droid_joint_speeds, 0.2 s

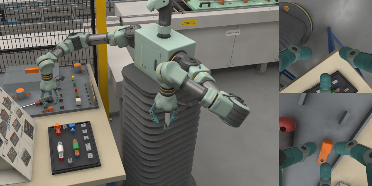R joints 66 54 -70 92 -140 110 113, 508 -352 921, 0 0 -100, 38 92 0, 32, tips 0 -24 147, 21 12 146, -21 12 147. L joints 96 78 -63 131 -127 149 57, 301 370 1159, 0 0 -100, 50 87 0, 47, tips 0 32 146, 27 -16 146, -27 -16 147. Torso joints 428. Base. Camera 1025 1187 2027, -49 -67 -56, -82 57 3

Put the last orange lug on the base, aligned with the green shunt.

[0.09, 0.00, -0.14, -0.04, 0.10, -0.09, -0.69, 0.78, 0.000, 0.000, 0.000, 0.000, 0.000, 0.000, 0.000, 0.000, 0.000, 0.00, 0.00, 0.00, 0.00, 0.00, 0.00, 0.00, 0.67, 0.000, 0.000, 0.000, 0.000, 0.000, 0.000, 0.000, 0.000, 0.000, 0.000, 0.000, 0.000, 0.00]
